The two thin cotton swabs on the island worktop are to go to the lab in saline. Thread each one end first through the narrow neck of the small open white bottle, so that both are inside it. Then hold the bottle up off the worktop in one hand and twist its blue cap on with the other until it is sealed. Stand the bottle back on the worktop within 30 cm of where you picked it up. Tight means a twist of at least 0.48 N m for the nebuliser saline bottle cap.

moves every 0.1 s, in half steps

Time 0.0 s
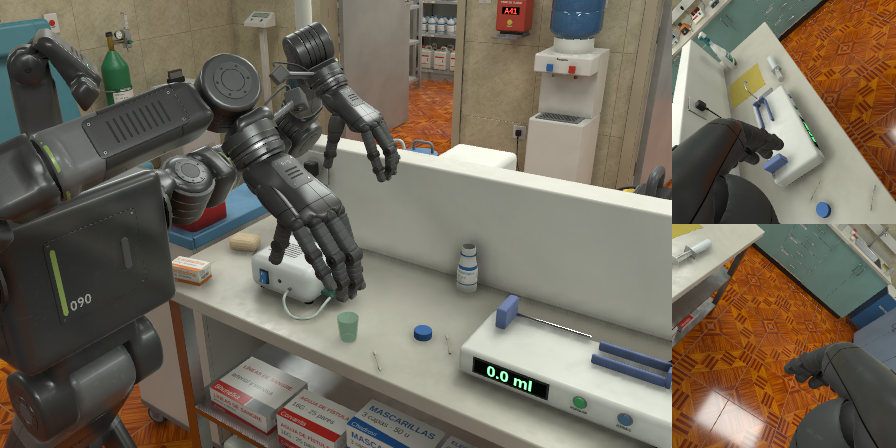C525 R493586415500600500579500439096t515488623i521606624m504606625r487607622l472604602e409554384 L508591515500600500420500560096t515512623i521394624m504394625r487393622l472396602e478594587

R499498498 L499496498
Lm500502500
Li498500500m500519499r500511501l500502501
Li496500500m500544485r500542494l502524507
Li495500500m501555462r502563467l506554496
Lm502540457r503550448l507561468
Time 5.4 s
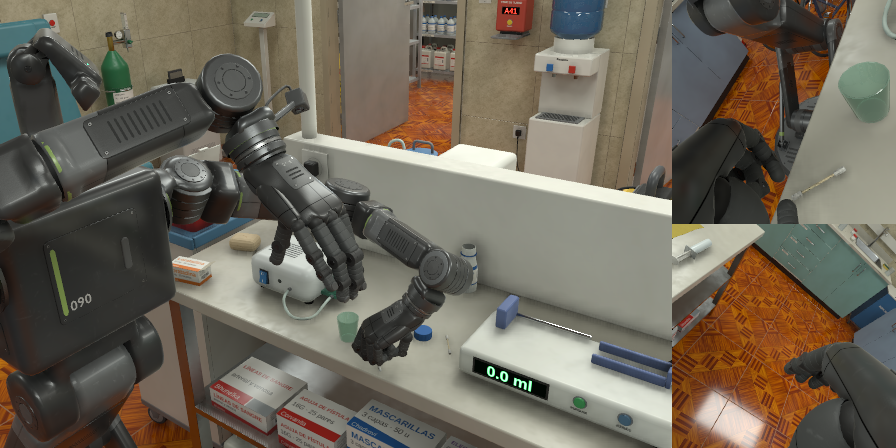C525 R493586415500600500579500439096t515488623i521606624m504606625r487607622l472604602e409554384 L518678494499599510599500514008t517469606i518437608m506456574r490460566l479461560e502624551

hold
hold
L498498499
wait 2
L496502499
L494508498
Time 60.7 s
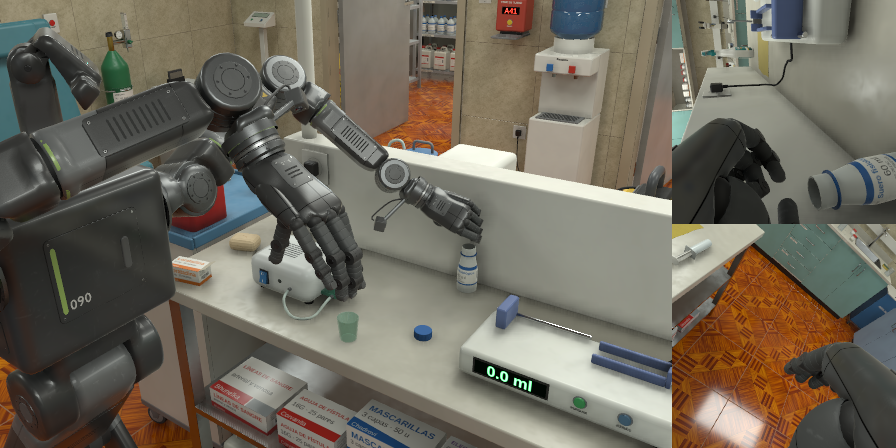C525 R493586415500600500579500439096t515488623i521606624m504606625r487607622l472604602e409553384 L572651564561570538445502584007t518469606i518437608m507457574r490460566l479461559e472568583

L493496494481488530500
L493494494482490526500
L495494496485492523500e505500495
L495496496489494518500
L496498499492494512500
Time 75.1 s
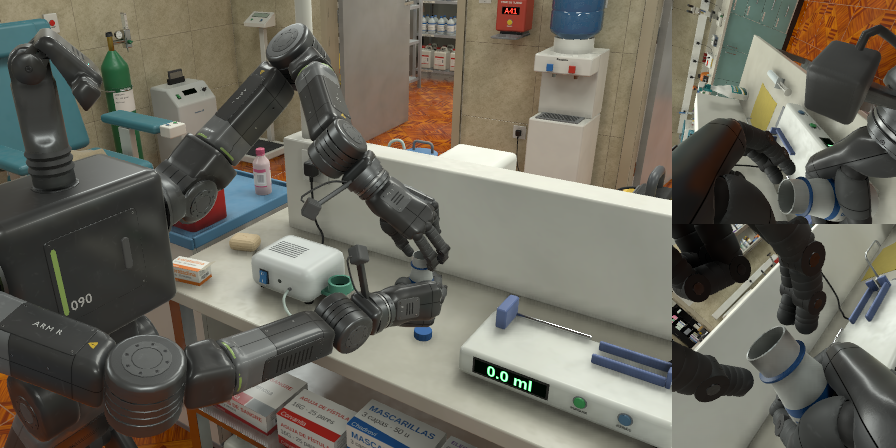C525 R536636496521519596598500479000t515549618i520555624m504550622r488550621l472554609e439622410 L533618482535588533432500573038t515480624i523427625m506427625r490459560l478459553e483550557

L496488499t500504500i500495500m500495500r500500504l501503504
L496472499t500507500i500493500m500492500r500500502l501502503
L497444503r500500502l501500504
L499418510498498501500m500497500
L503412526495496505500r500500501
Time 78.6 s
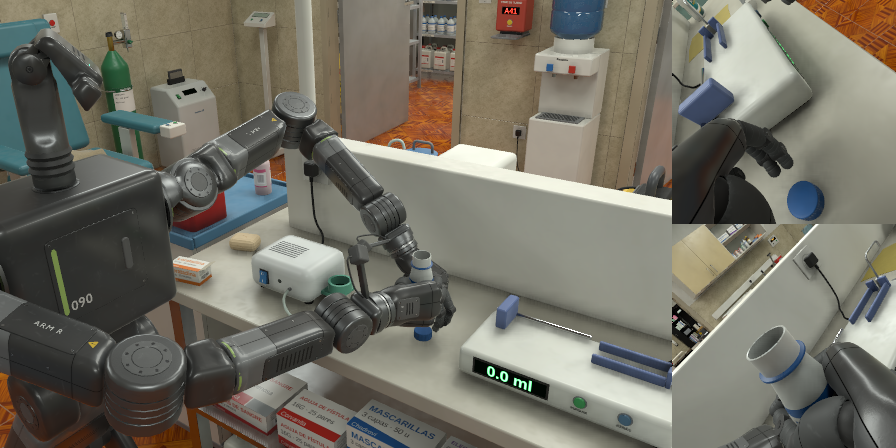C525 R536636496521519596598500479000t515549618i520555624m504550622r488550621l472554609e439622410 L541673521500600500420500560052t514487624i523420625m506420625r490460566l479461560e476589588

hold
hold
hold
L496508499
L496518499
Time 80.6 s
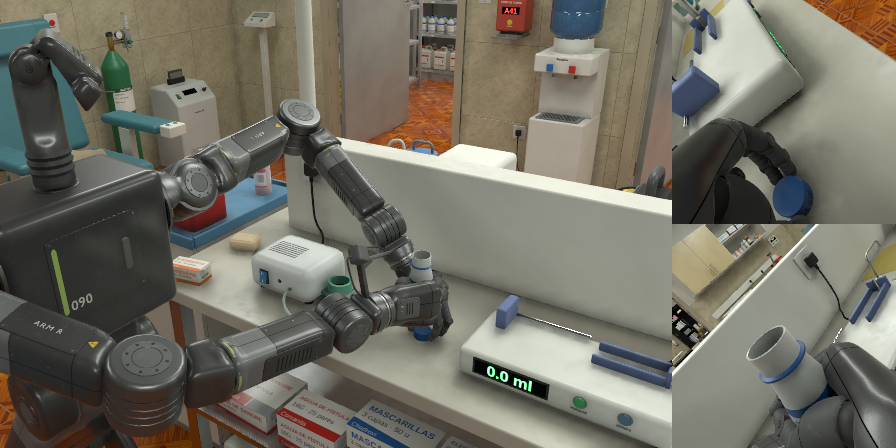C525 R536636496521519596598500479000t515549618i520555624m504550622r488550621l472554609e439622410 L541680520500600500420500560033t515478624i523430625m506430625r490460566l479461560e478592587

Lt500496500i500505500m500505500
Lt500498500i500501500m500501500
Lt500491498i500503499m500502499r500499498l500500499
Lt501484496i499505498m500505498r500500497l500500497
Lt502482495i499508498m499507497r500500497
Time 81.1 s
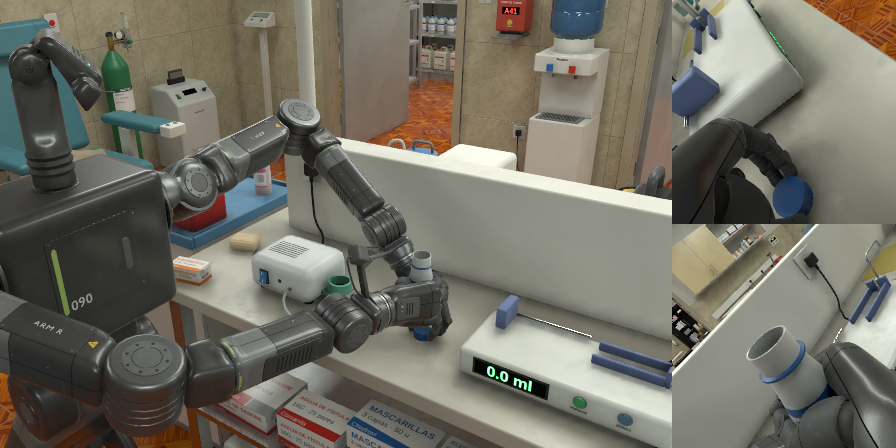C525 R536636496521519596598500479000t515549618i520555624m504550622r488550621l472554609e439622410 L541680520500600500420500560030t515477624i524432625m506432625r490460565l479461559e478592587

Lm499508497r500500497l501500497
Lt501483496i499510498m500509497r500500497
Lr500500497l501499498
Lr500500497l500500498
hold
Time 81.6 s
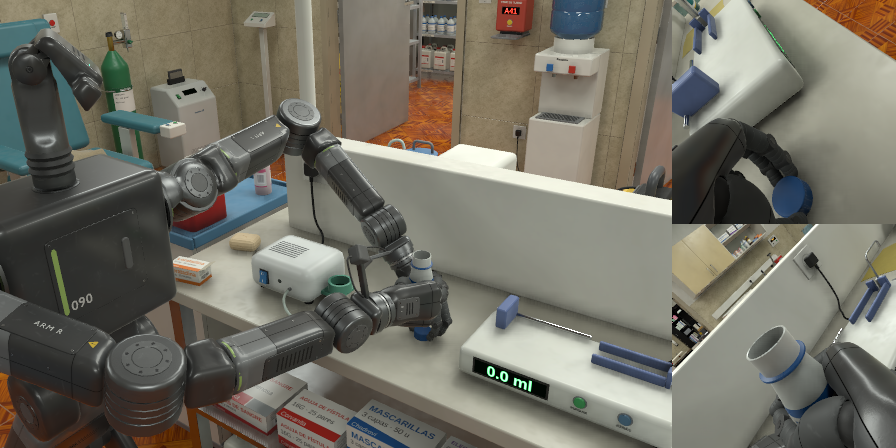C525 R536636496521519596598500479000t515549618i520555624m504550622r488550621l472554609e439622410 L541680520500600500420500560029t515476624i524433625m507432625r490460560l479460555e478592587

L496490499t502483496r500499497l500500498
R497498497498500501500 L496478499t502488497i499506498m499506498l500499498
R497498495496500501500 L497454497500498500500r500499498l500499498
R495498495494500500500 L497428495500494500500r500499498
R495500495492500500500e499502502 L498406493500490500500l500499499
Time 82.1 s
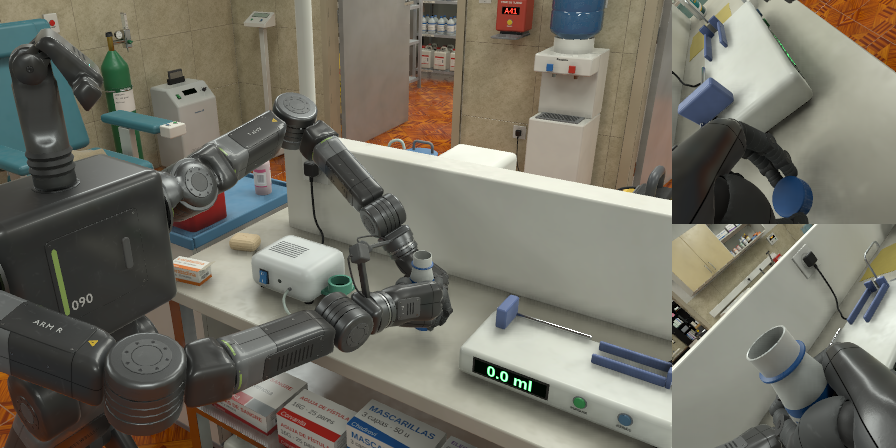C525 R536636496521521595598500479000t515549618i520555624m504550622r488550621l472554609e439621409 L541671520500600500419500559029t515476624i524432625m506432625r490459557l479459552e476588588

R495500495492500500500 L496392491500486500500
R495500495494500500500 L496384491500484500500t501488498r499498499l500499499
R497498497494500500500 L496382491500484500500t501487497m500507498
R497498497 L496382491500484500500t501486497i499507499
R496498499496500499500 L497382489500484500500
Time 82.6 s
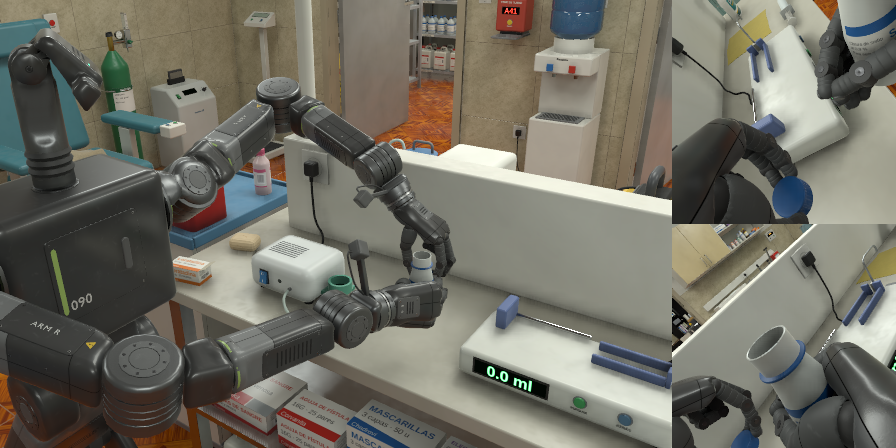C525 R536637495521526594598499479000t515549618i520555624m504550622r488550621l472554609e438621409 L541646518500600500413500549029t515477624i524433625m506432625r490457556l478458551e470580589

R497498497 L495388482500480500500
L494396469500474500500t501485497i499508498
L493420465499472502500t501484496m500507497e551552481
L495450472499474502500t501482496i499509497m500508497e551560481
L496472484500478500500e514482485
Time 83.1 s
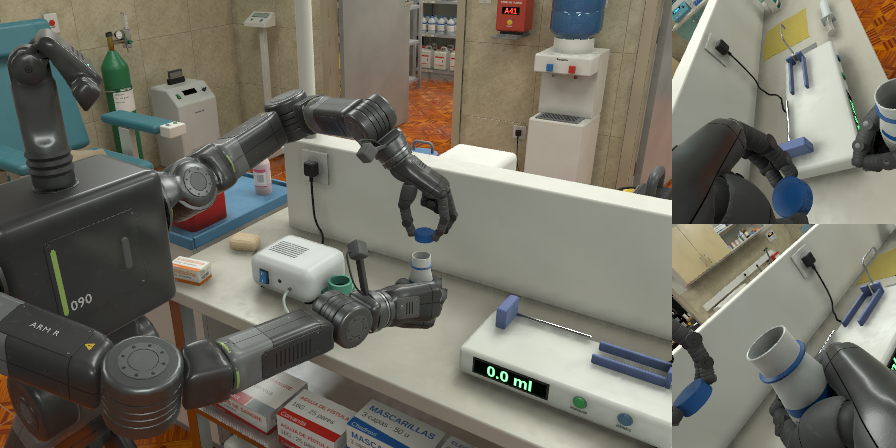C525 R536637495521527594598499479000t515549618i520555624m504550622r488550621l472554609e438621408 L539621513500600499405500530029t515476624i524433626m506432625r490457556l478458551e477588586

L495478480500482500500e489404478
L491476473501484498500i499508498e493406473
L490476462500478500500e508432465
L491476456500468500500
R498498499 L491478450500464500500
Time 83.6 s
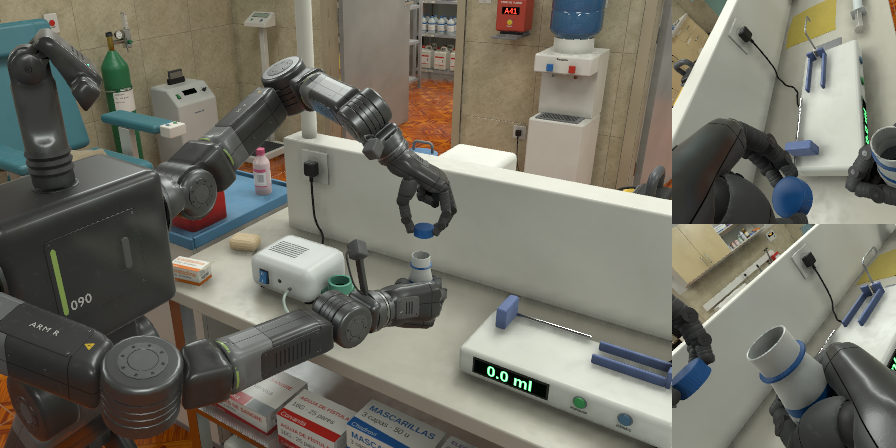C525 R536637495521527594598499479000t515549618i520555624m504550622r488550621l472554609e438621408 L538615505500600500400500508029t515476624i524433625m506432625r490457556l478458551e477566578

L490482445500462500500
L488484445500460500500
L488484445498460499500
L488484447498460499500
L487484451500460500500e521468423
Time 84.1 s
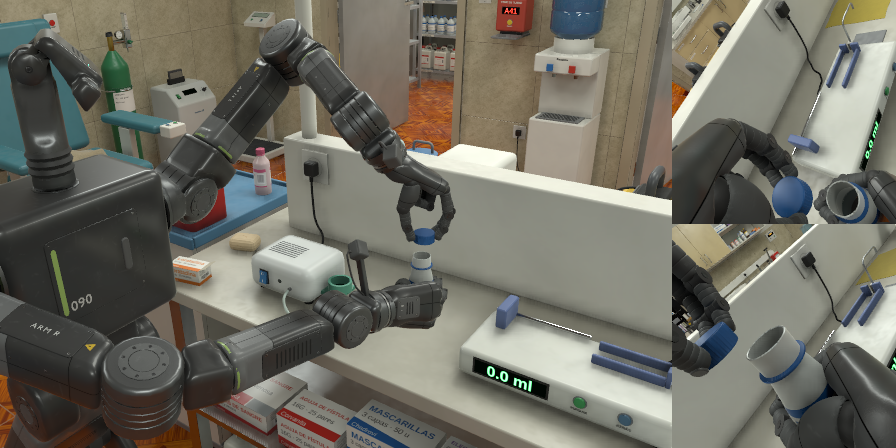C525 R536637495521527594598499479000t515549618i520555624m504550622r488550621l472554609e438622409 L536612491500600499404500473029t515476624i524433625m506432625r490457556l478458551e480547556

L489486458500460500500e531492438
L493488467500460500500e535508449
L494490478500464500500e530514460
L493492481500470500500e525514468
L493500488500478500500e522514479
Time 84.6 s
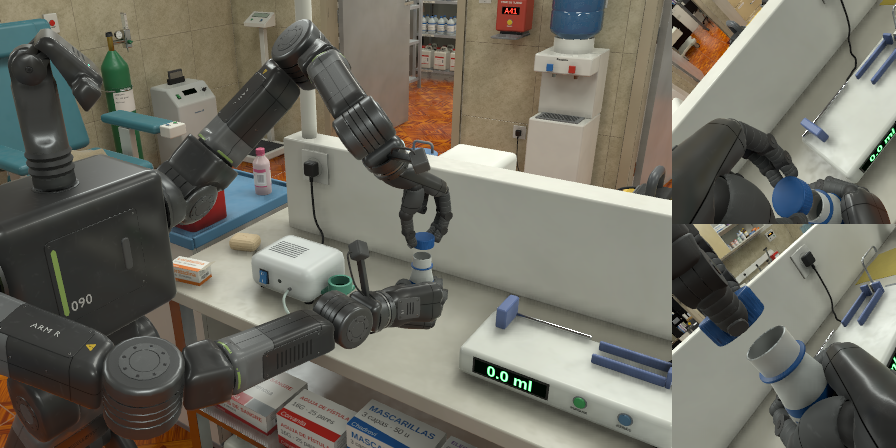C525 R536637495521527594598499479000t515549618i520555624m504550622r488550621l472554609e438622409 L534609483500600500417500444029t515476624i524433625m506432625r490457556l478458551e488547543

L495512495500486500500e520518489
L496514499e513516499
hold
hold
hold
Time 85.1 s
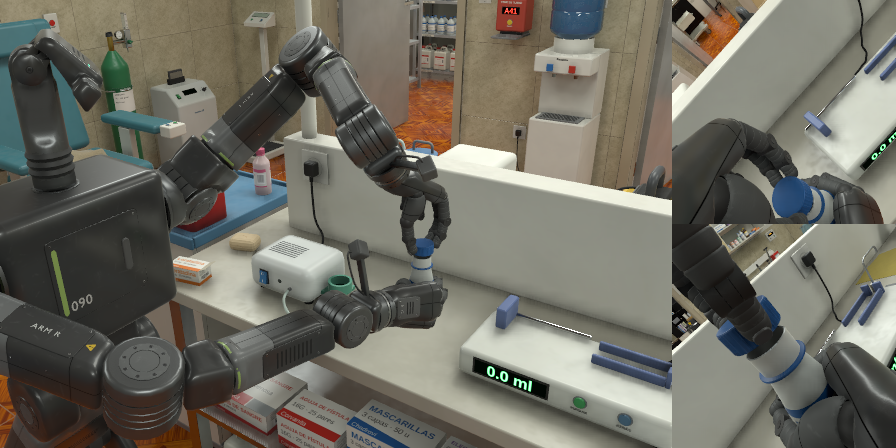C525 R536637495521527594598499479000t515549618i520555624m504550622r488550621l472554609e438622409 L534612482500600500421500439029t515476624i524433625m506432625r490457556l478458551e490549541

R496496499
hold
Lt503482496
L497500497
hold
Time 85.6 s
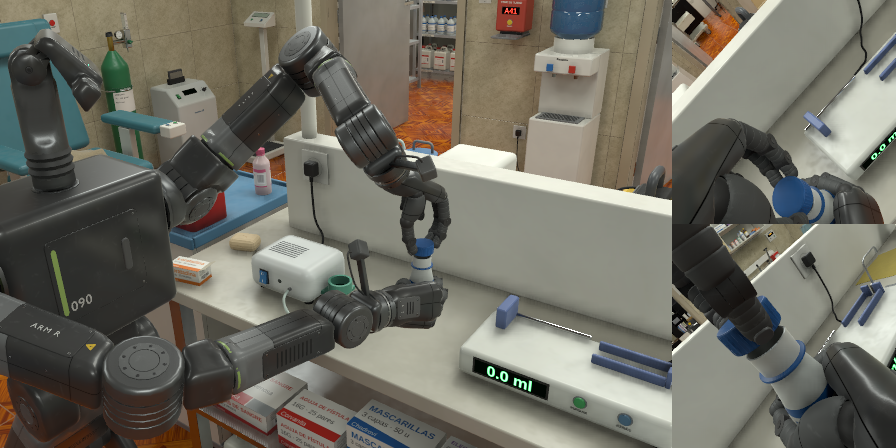C525 R536637495521527594598499479000t515549618i520555624m504550622r488550621l472554609e438621409 L534612482500600500421500439029t516476624i524433625m506433625r490457556l478458551e490549541

L497502497
L496506499
L496510499
L496510499
L498508499
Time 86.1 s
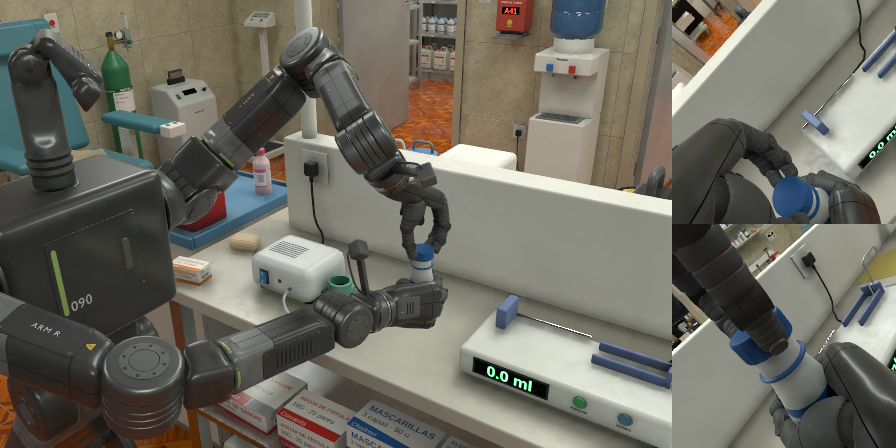C525 R536637495521527594598499479000t515549618i520555624m504550622r488550621l472554609e438621409 L534614482500600500421500439029t516476625i524433625m506433625r490457556l478458551e491550540

L496508501
L496510501
L496508499
L498504499t501484496m500507498
Lt501483496i498509498m500508498
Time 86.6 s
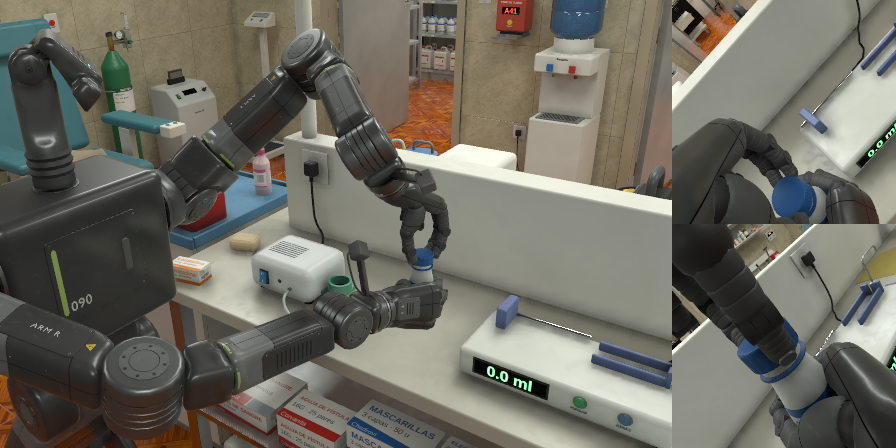C525 R536638495521527594598499479000t515549618i520555624m504550622r488549621l472554609e438622409 L534616482500600500421500439029t516476625i524433625m506433625r490457556l478458551e491550540

R496496499500500500500 L496496499
hold
L496498499t501482495m500508497
R496498499
hold
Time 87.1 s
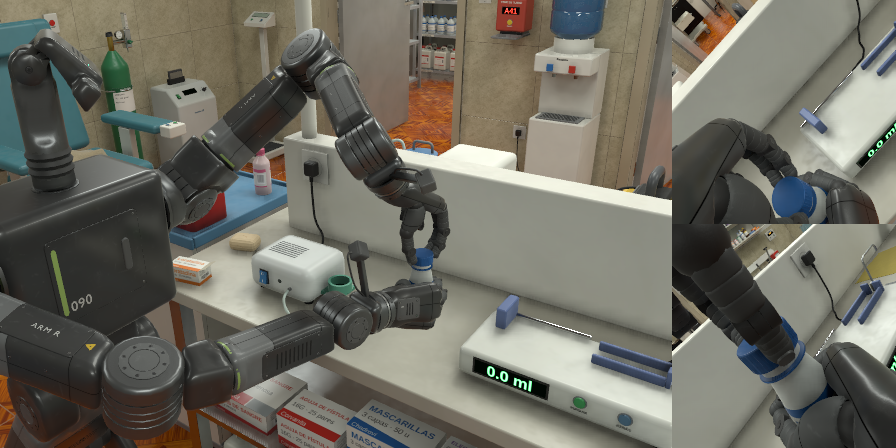C525 R536638495521527594598499479000t515549618i520555624m504550622r488549621l472554609e438621409 L534616482500600500421500439029t516476624i523433625m507433625r490457556l478458551e491550540

hold
L498498501501524498500t501484496i499508498m500507498
L498498501501550498500t500487497i499506498m500505498
L498498501500576500500
L498498501500592500500t500485497i499507498m500506498
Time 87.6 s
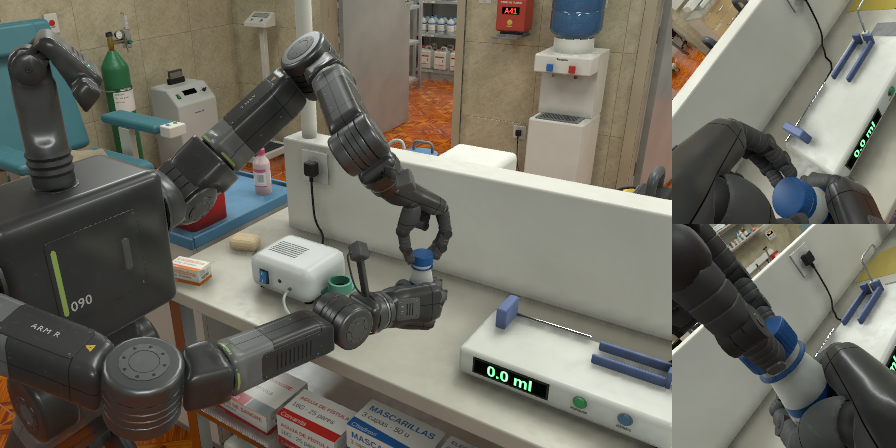C525 R536638495521527594598499479000t515549618i520555624m504550622r488549621l472554609e438622409 L534616482500600500406500465029t516477624i523433625m507433625r490457556l478458551e490553549

L498498499500602500500t501483496i499508498m500507498
L499498498501604498500t501482495i499509498
L497498497499606498500e496594582
L497498497498604499500
L498498499498600499500t500482496
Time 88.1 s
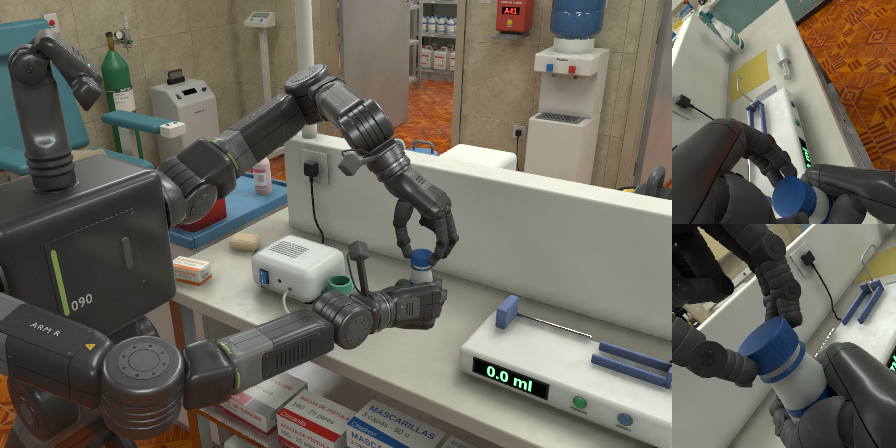C525 R536638495521527594598499479000t515549618i520555624m504550622r488549621l472554609e438622408 L534617482500600500415500553029t516476624i523433625m507433625r490457556l478458551e489572570

L499498498498596499500
L499498498498594499500
L499498498498594499500
L498498499500598500500
Rt504520490i500482492r500498499l501499500 L498498499500602500500
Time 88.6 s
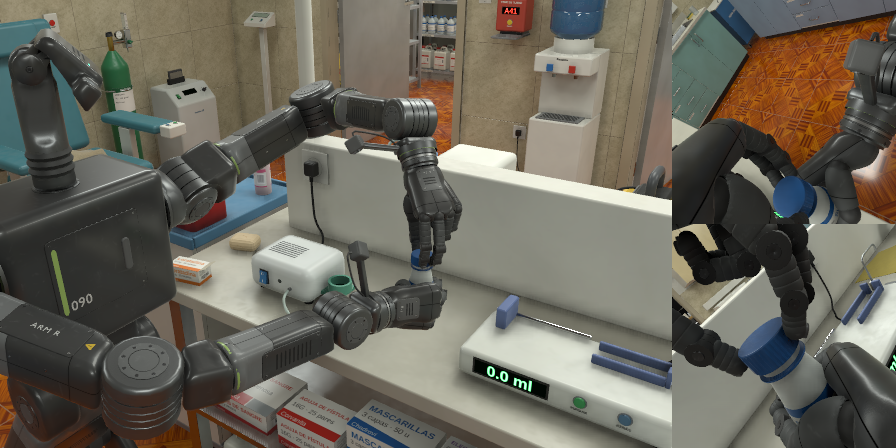C525 R536638495520527594598500479000t515549618i520555624m504550622r488549620l472554609e438621408 L534617482500600500483500599029t516476624i523433625m507433625r490457556l478458551e491578570

L497498497498604499500e538494444
L497498497498606499500
Rr500499500l501498499 L497498497499592502500
L497496497499572502500
L494496498500546500500
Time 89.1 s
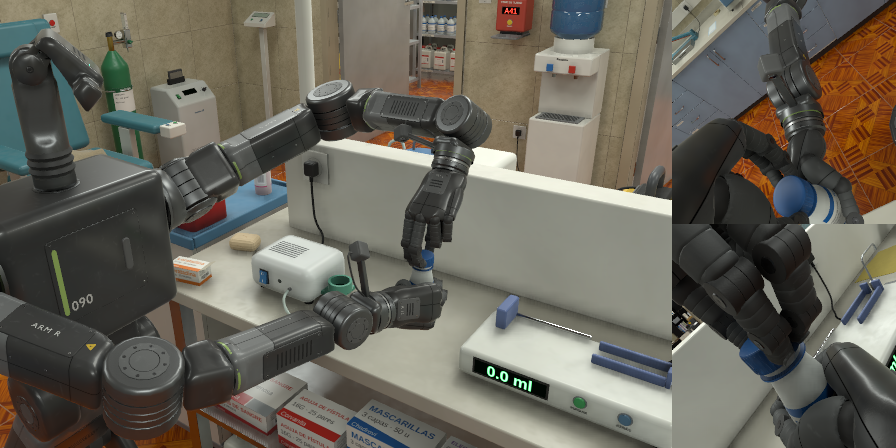C525 R536638494520527594598500479000t515548618i519555624m504550622r488549620l473552609e438621408 L534617482500600499560501580029t516476624i523432625m507433625r490457556l478458551e500575555

Ri501481492l499500500 L494496498500522500500
hold
hold
Rl501500500
Lt499488497i499507498m499506498
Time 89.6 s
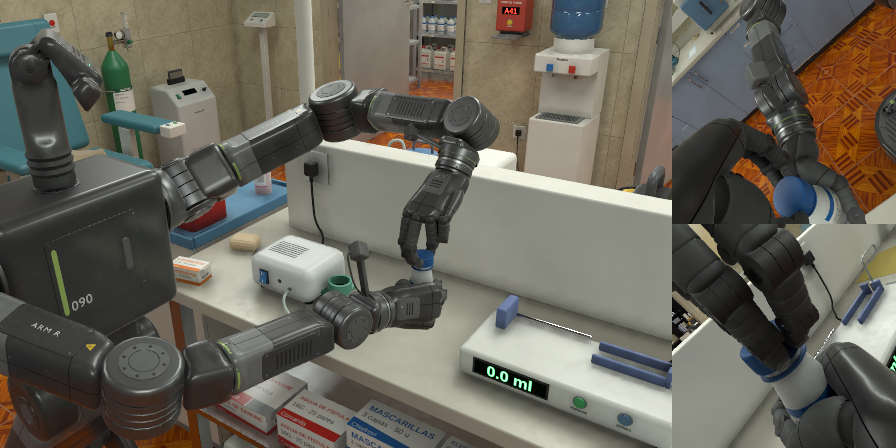C525 R536638495521527594598499479000t515548618i517555624m504550622r488549620l472552609e438622408 L534617482500600498567501574029t516476624i523432625m507433625r490457556l478458551e501575553

Lt500496499i500502499m500502499
Lt500501500i500499500m500499500
Lt500501500i500498500m500498500
Lt500501500i500498500m500498500
Lt500502500i500498500m500497500
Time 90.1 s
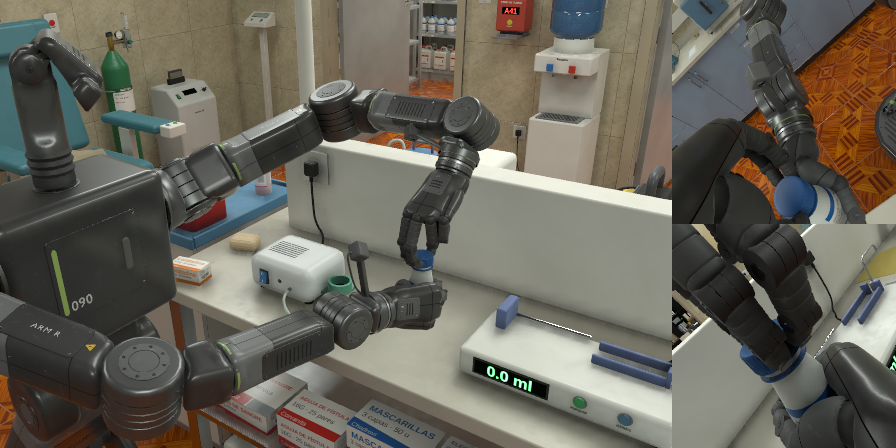C525 R536638495521527594598499479000t515548618i517555624m504550622r488549620l472552609e438622408 L534617482499600499567501574033t516478625i523430625m507431625r490457556l478458551e501575552

Lt499505500i500495500m500494500r500501502l500501501
Ri502480491l499500500 Lt499504500m500495500r500502504l500502504
Lt499501500r501503505l501503504
Lr500501506l501501505
Rt503520489i499483492l501500500 L496498501500492500500
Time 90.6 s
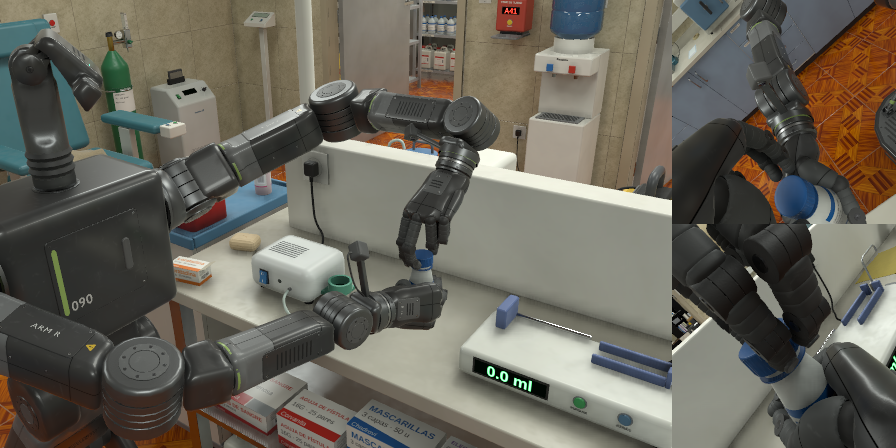C525 R536638495521527594598499479000t516548618i522554624m504550622r488549620l471552609e438622408 L534617481499600499567501574042t515482625i524425625m507425625r490460561l478461555e501575552

L496498501500464500500r500500504l500500503
L498498501500434500500
Ri502480491 L498496501500412500500r500500502l500500502
L496496501500404500500
Ri501481492 L496496499500400500500r500500501l501500501
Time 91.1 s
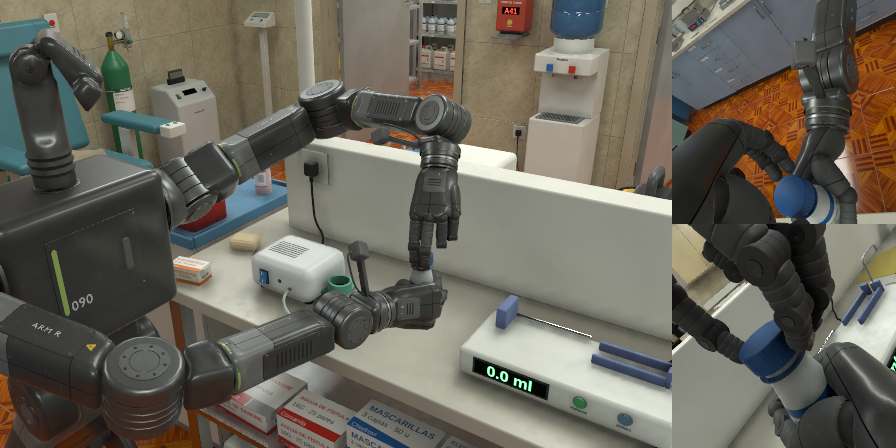C525 R536638495521527594598499479000t515549618i521554624m504550622r488549620l472552609e438622409 L534617482500600499525501597042t515481625i524425625m507425625r490460565l478461559e494577566

Rt503520490i497485493l501499500 L497498497500398500500
L497498495500400500500e476508533
Ri501481492l501500500 L497496497500402500500
L498496499500402500500
L498496499500400500500
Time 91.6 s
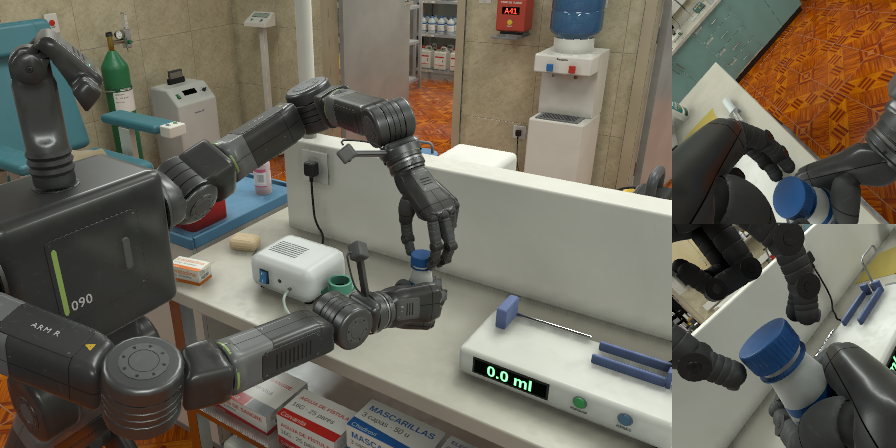C525 R536638495521527594598499479000t515549618i520555625m504550622r488549620l472552609e438622408 L534617482500600500435500576042t515481625i524425625m507425625r490460566l479461559e489576572

L499498498500400500500e501444465
L499496498500398500500
L499498498500396500500
L499496498500398500500t500497500i500502500m500503500
L499498498500412500500t500496500m500502500
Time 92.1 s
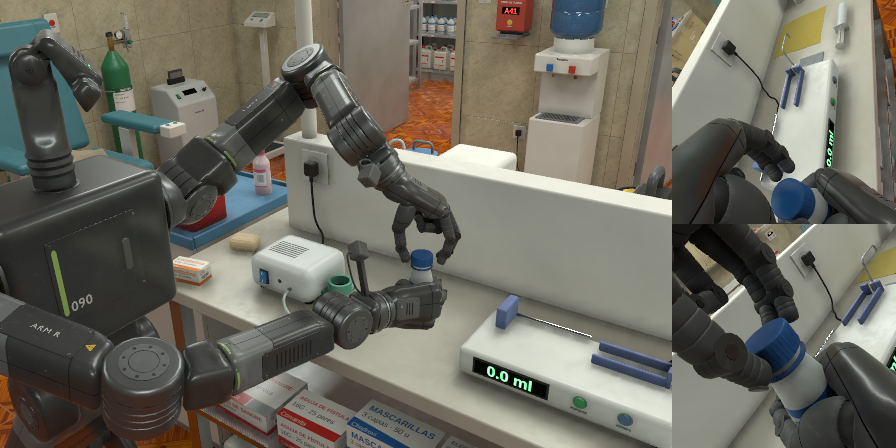C525 R536638495521527594598499479000t515549618i519555625m504550622r488549620l472552609e438622408 L534617482500600500400500506041t515481625i524425625m507425625r490460566l479461559e489558557

L496498499500430500500t500487497i500506499m499506498r500500498l500500499
L498498501500458500500t500498500i500501500m500501500r499500500l500500501
L498496501t501490498i500504499m500505499r500500499l500500499
Lt501501501i500499501m500499501r500500501l500500501
Ri500481491l499500500 L498496499500500500500t501501500i500501500m500501500
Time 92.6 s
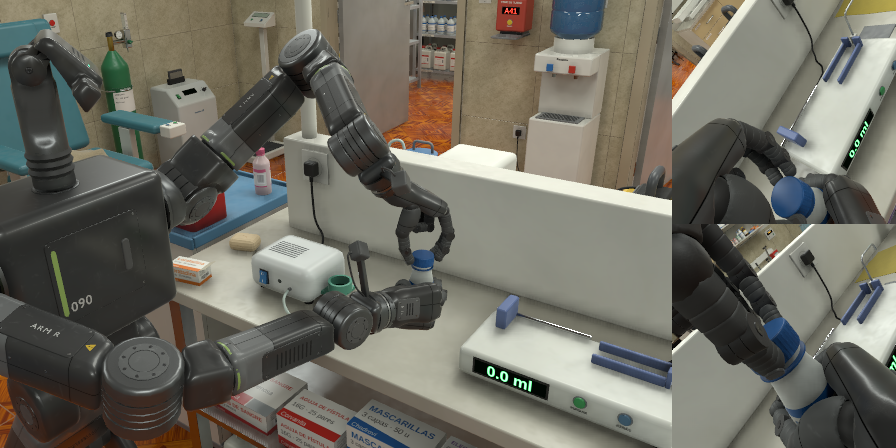C525 R536638494520527594598500479000t515549618i519555625m504550622r488548620l472552609e438621408 L534617482500600500407500464032t514477624i524430625m506430625r490460565l479461559e490551547

Li500503500m500504500
L497498497i500505500
Ri497484493l501500500 Lm500504500
Li500504500m500499500
Li500505500
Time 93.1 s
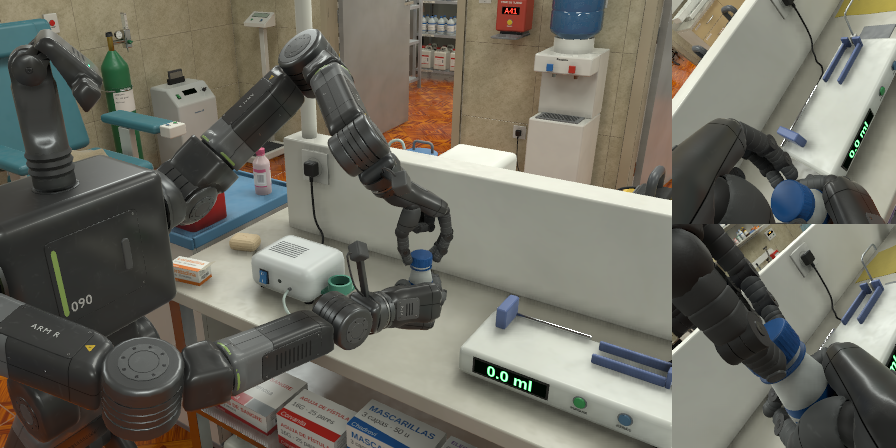C525 R536638494520527594598500479000t516549618i527550623m504550622r488549620l472552609e438622408 L534617481500600500407500464032t513481624i524435625m506433625r490460566l479461560e490551547

Ri493489495r500498499l501499500 Lt502498500i500505500
Lt502492499i500502499m500503499
Rt504519490i494487494 Lt503478495i499508497m500510497r500500498l500500498
Lt504471492i498513495m499513496r500500497l501500497
Ri498484492l501500500
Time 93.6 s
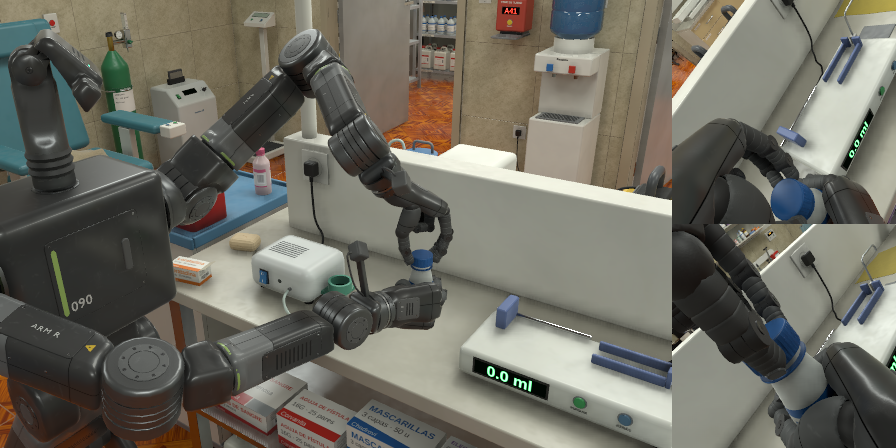C525 R536638495521527594598499479000t515549618i521553624m504550622r488548620l472551609e438622408 L534617482500600500407500464028t514478624i524436625m507434625r490460565l478461559e490551547

Lt504473492i497514495m499513495r500500497l501499497
Lr500500497
Ll500500498
Lr500500497l500500498
hold
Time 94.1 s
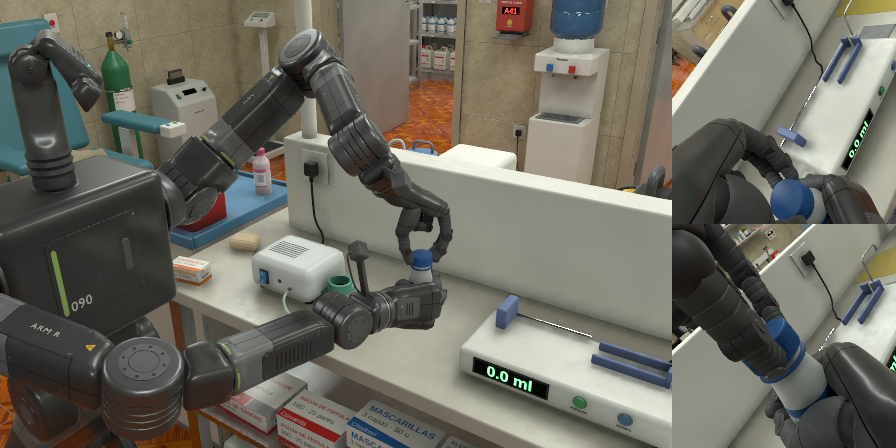C525 R536638495520527594598499479000t516549618i524551623m504550622r488548620l472551609e438622408 L534617482500600500407500464028t514478624i523436625m506434625r490460560l479460555e490551547

L496496499500510500500r500499497l500499498
Rl502500500 L496496499500530500500e502524538
L496498499498552499500
R498498501 L496498499498570499500t502473492r500499498l500499498
Ri496485493l502498499 L496498501501578498500
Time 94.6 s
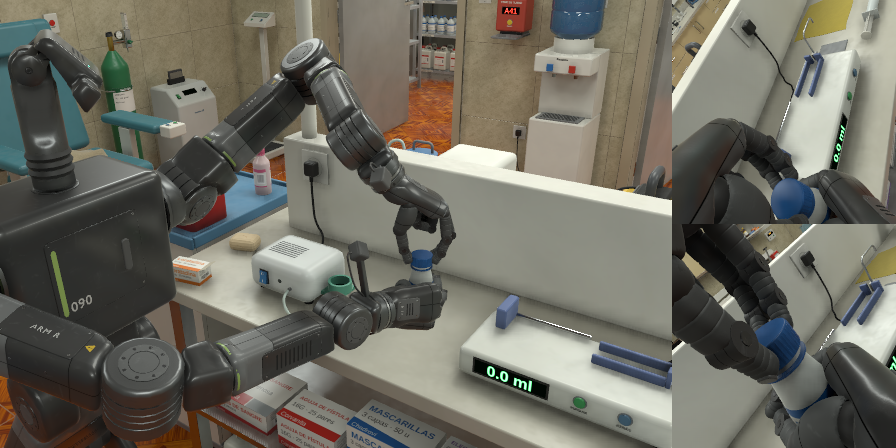C525 R536638494521527594598499479000t516549618i524551623m504550622r488548620l473552609e438622409 L534617481500600500400500496027t515478624i523436625m505435625r490459557l478459552e489558557

L494498498501582498500
L494498498500582500500t500473492r499498499
L494496498500582500500t501470490i498516495m500513495
Rt506520490i503483493l502501500 L494496498498578499500t501466488i498518494m500515494
L496496499498570499500t503463486i498520493m500517493
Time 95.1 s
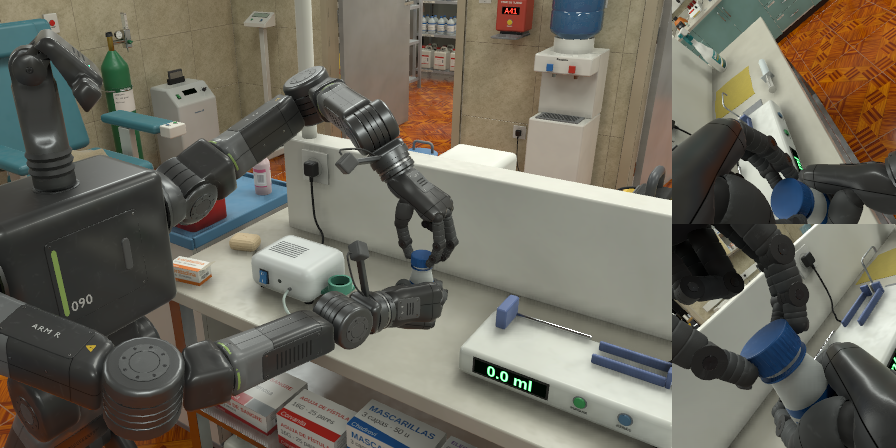C525 R536638495521527594598499478000t514549618i518554624m504550622r488548620l473551608e438622409 L534617481500600500422500563027t514477624i524436625m505434625r490457556l478458551e488573571

L496496501498558499500m500518492
Ri500482492 L496496501500548500500t503470490i497516494m500515494
L494498498500542500500t502474492i496513495m500513495
L496496499501540498500
L496496501501540498500t502472491i497515495
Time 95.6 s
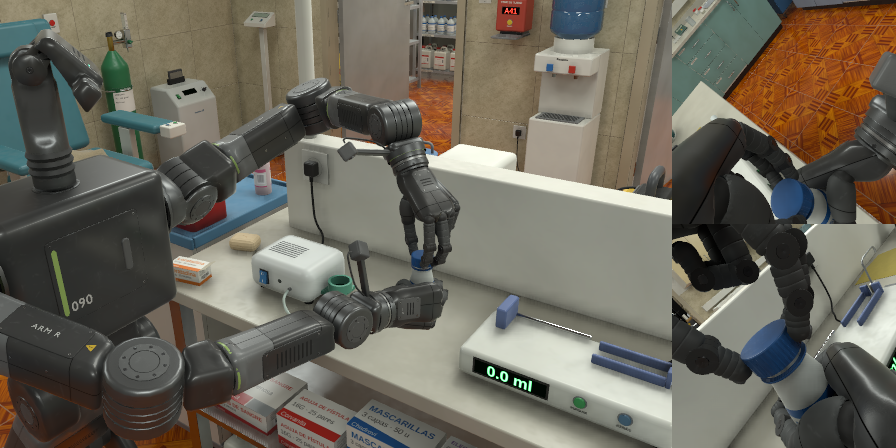C525 R536638495521527594598499478000t515549618i518555624m504550622r488548620l473552609e438622409 L534617481500600499452501588027t514477624i524436625m506434625r490457556l478458551e489578572

L496498501500540500500t502468489i498517494m500515494
Rl501500500 L494498500500540500500t501465487i498520493m500517493
L494496500500540500500t500464486i498521492m499517492
L494496500500542500500t498464486i497521492m499517492
L492496500502542501500
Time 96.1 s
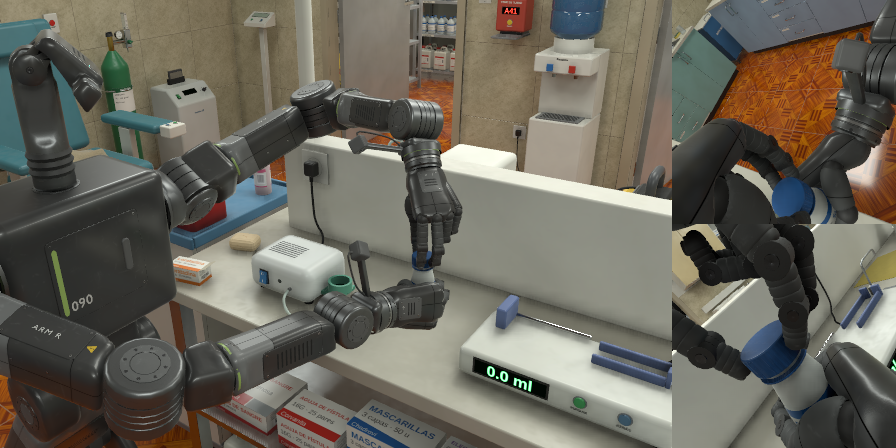C525 R537638494522527594597498478000t515549618i517555624m504550622r488548620l472552609e438623409 L534617481501600498488502599026t518476624i524435626m505435625r490457556l478458551e491578570

L492496500502538501500
L491496502502528501500
Rl499500500 L491498502500520500500t494465486
L489496501502518501500
L489496501502516501500t492465486
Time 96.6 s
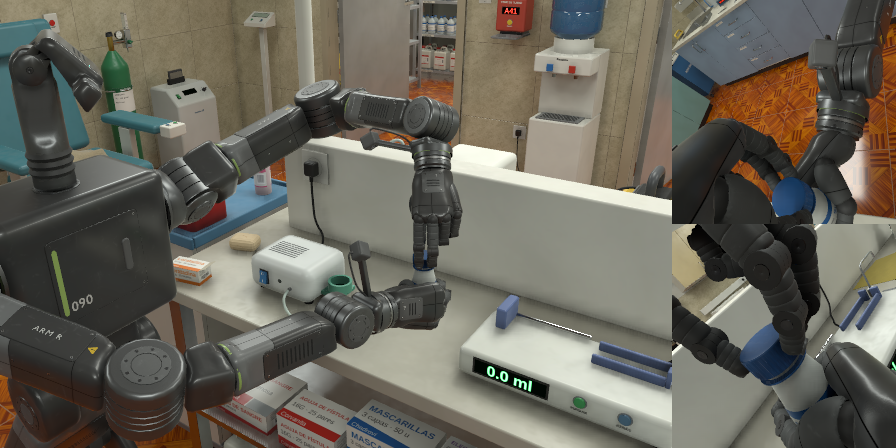C525 R538638494523527593597497477000t515549618i517555624m504550622r488549620l471552609e438624410 L534617481501600498509502600026t520476624i523435626m504436624r490457556l478458551e493577567

L489496501502516501500
L490496499502518501500t491464486
L489496501502518501500
R496496501500500500500r501499500l502499500 L496498501500496500500t489464486
hold
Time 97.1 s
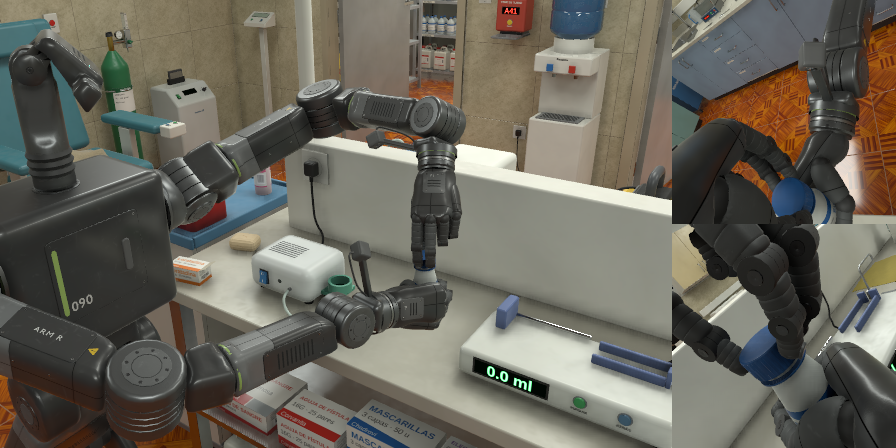C525 R539638494525528593597495475000t515549618i517555624m504550622r488549620l472552609e438625411 L535617481501600497515502599026t519476624i523435626m504436624r490457556l478458551e494577566

R487496503
Ri502481491l499500500 Lt491464486
hold
L492496498502494501500t490464485
L492496500501466502500
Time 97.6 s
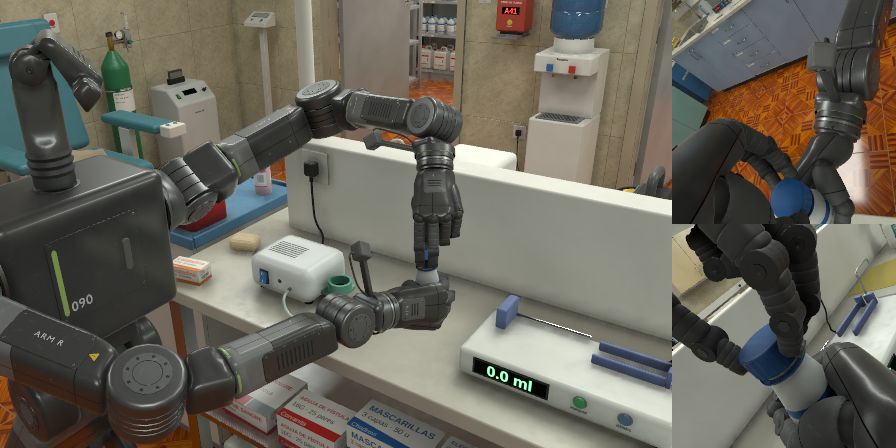C525 R540638494527528592596495474000t516549618i522553624m504550622r488550621l471552609e438627412 L535617481501600497511503599026t516476624i523435626m504435624r490457556l478458551e493578567

Ri497483492l502500500 L492496500501448502500
L492496500500462500500t492465486
L494496500500486500500
Lt498466487i497519493m501519492
hold
